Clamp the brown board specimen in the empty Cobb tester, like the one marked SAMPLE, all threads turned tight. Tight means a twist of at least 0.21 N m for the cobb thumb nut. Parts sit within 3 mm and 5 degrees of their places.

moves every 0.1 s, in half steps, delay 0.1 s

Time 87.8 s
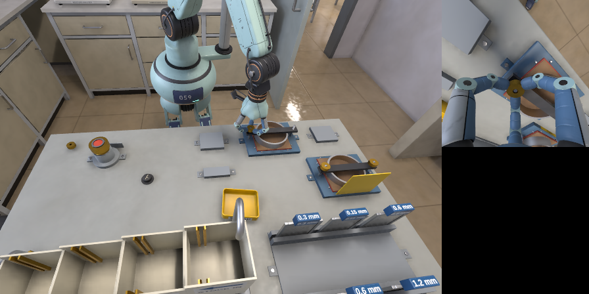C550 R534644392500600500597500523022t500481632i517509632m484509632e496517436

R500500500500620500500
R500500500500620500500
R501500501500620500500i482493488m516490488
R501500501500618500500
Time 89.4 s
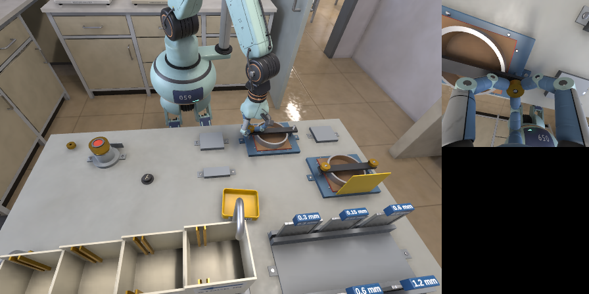C550 R534644392500600500402500521022t500481632i517509632m484509632e496517436

R500500500500572500500t500503498i495498497m505497497
R500500500500528500500t500499500i501500500m499500500
Rt500497500i503502500m497501500
R500500500500494500500t500495500i504503500m496502500
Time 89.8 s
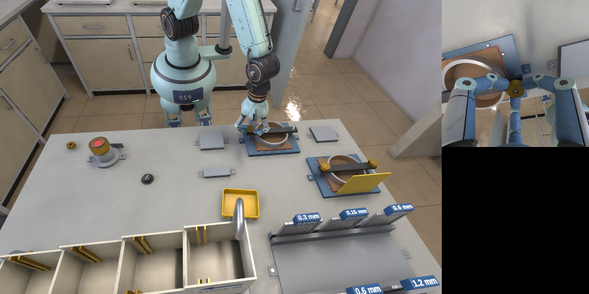C550 R534644392500600500421500561024t500480632i518509632m483510632e496517436

R500500500500454500500i503502500
R500500500500412500500t500498500m497502500
R500500500500394500500i501501500
R500500500500390500500
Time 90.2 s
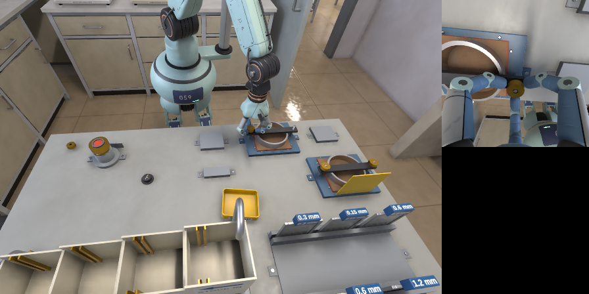C550 R534644392500600500402500522032t500476632i521511632m479511632e496517436

R500500500500388500500
R500500500500390500500
R500500500501390499500
R500500500501388499500
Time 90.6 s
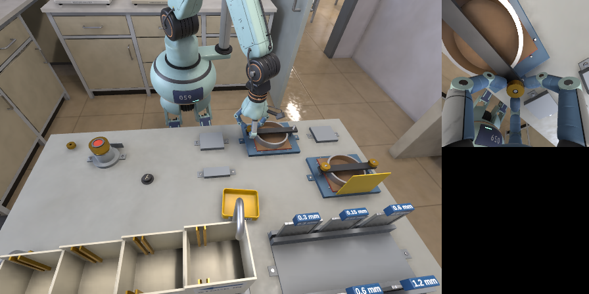C550 R534644392500600500419500442033t500476632i521512632m479512632e496517436

R500500500500390500500
R500500500500390500500
R500500500500390500500
R500500500500390500500
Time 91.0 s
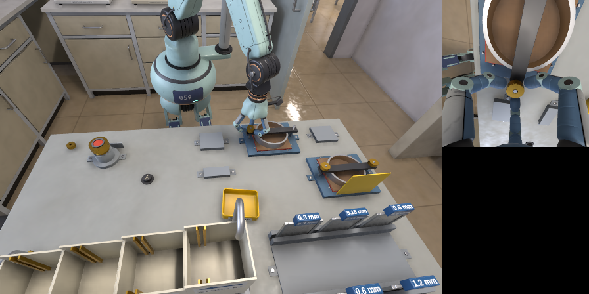C550 R534644392500600500489500401033t500476632i521512632m479512632e496517436

R500500500500390500500
R500500500500390500500
R500500500500388500500
R500500500500388500500
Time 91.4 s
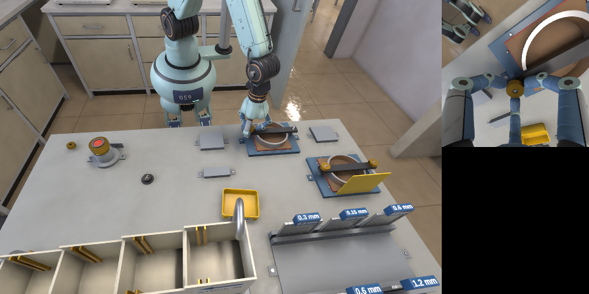C550 R534644392500600500566500425033t500476632i521512632m479512632e496517436

R500500500500388500500
R500500500500388500500
R500500500500388500500
R500500500500390500500
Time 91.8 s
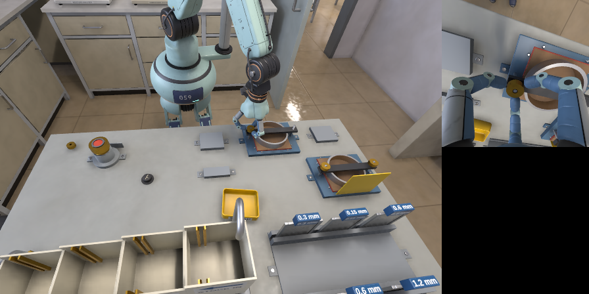C550 R534644392500600500600500498033t500476632i521512632m479512632e496517436

R500500500500388500500
R500500500500390500500
R500500500500390500500
R500500500500388500500
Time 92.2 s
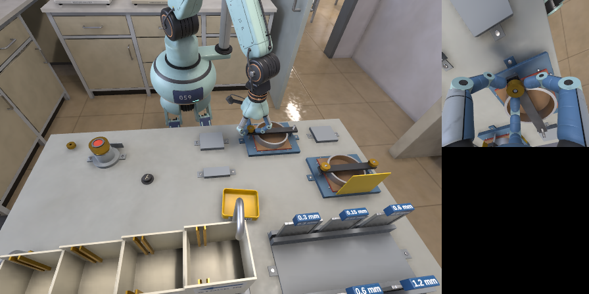C550 R534644392500600500568500573033t500476632i521512632m479512632e496517436

R500500500500390500500
R500500500500390500500t500505500i496498500m504498500
R500500500500388500500
R500500500500398500500m504498500
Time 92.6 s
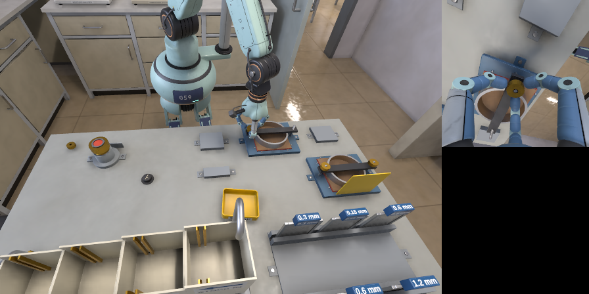C550 R534644392500600500502500600032t500477632i521512632m479512632e496517436

R500500500500436500500t500498500i496498500m504498500
Ri496498500m500500501
Rt500501499i497498498m504499498
Rt500508496i491494493m510495493
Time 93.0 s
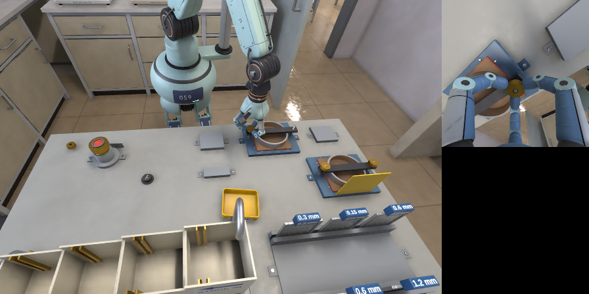C550 R534644392500600500454500589026t500478632i517510633m482510633e496517436

Rt500512494i485491488m516491488
R501500499500508500500t500509495i486492490m515492490
R500498500500548500500t500506497i489493493m512494493
R500498500500594500500t500507496i488493492m512494492
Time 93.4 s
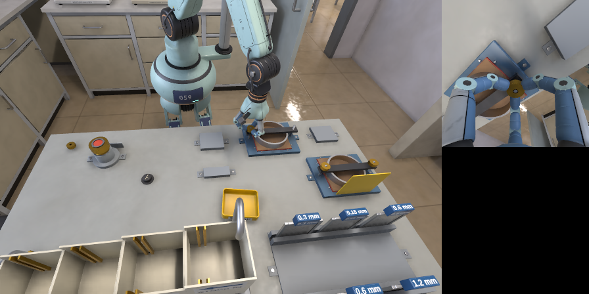C550 R534644392500600500460500592022t500481631i516510632m484509632e496517436

R500500500500616500500
R500500500500618500500t500509495i486493490m513493490
R500500500500620500500t500510494i484492488m515491489
R500500500501622499500i483491488m516491488
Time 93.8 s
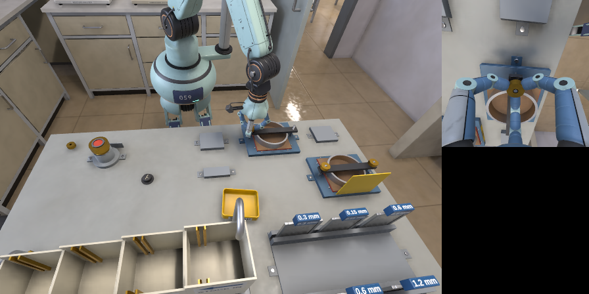C550 R534644392500600500542500591022t500481631i517509632m484509632e496517436

R500500500501620499500
R500500500500618500500
R500500500500622500500
R500498500500620500500
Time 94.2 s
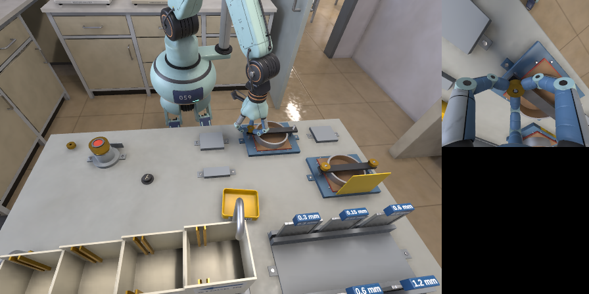C550 R534644392500600500597500524022t500481631i517509632m484509632e496517436

R501500501500620500500
R501500501500620500500
R501500501500620500500
R501500501500622500500
